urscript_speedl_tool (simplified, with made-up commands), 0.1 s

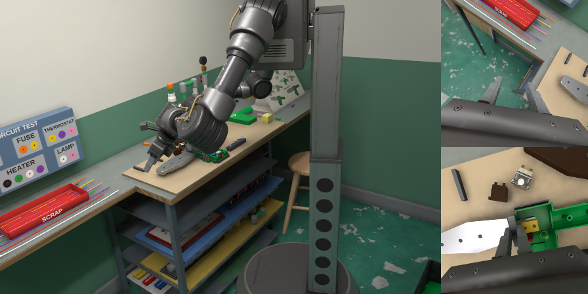R -194 733 1641, -16 98 13, 62 0 79, 13. L -299 611 1243, -55 82 15, 26 0 97, 50. Base. Camera 797, -3 41 91, 100 8 0

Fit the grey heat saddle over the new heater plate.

right: speedl(in_tool([0.000, 0.000, 0.000, 0.00, 0.00, 0.00]), a=5)
right: rq_move(198)
left: speedl(in_tool([0.000, 0.000, 0.000, 0.00, 0.00, 0.00]), a=5)
left: rq_move(139)
set_base([0.000, 0.000, 0.00])
